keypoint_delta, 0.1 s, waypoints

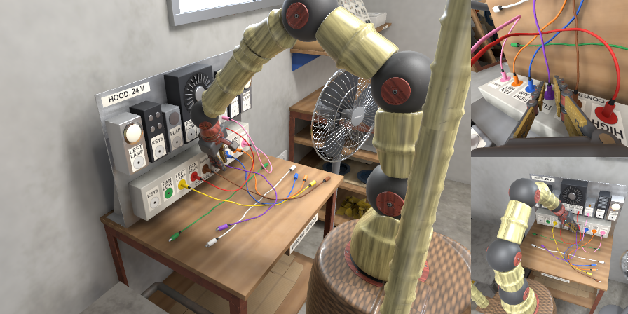R -74 592 1088, 10 84 53, -51 50 -70, 19. Camera 679, -2 47 88, 100 4 0

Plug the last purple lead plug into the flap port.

R500498501502502498502502497
